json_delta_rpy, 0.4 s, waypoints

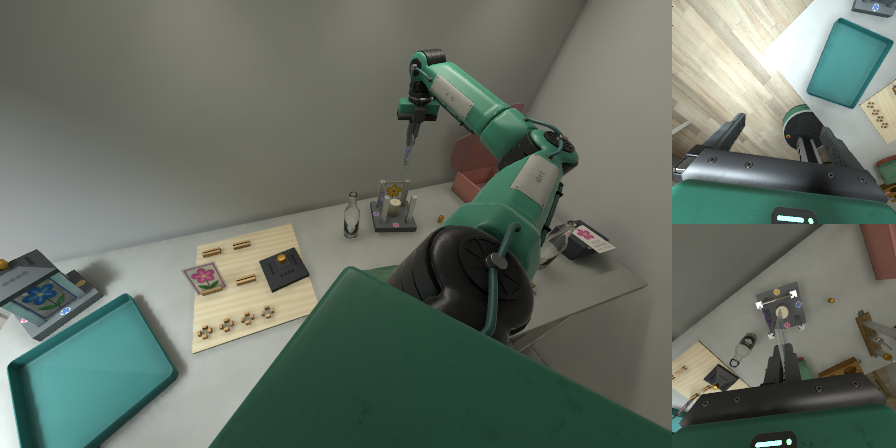R 310 -834 351, 0 0 -100, -88 -47 0, 3. L 590 382 463, 0 0 -100, 0 -100 0, 110. Base. Head -57 44. Camera 98 -70 719, 39 -60 -70, -84 -55 0

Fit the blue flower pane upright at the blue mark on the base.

{"right": {"position": {"x": -30.5, "y": -35.1, "z": -57.9}, "rotation": {"roll": -0.2, "pitch": 0.1, "yaw": 6.5}, "grip": 0.00}, "left": {"position": {"x": 0.4, "y": 0.0, "z": -0.2}}}
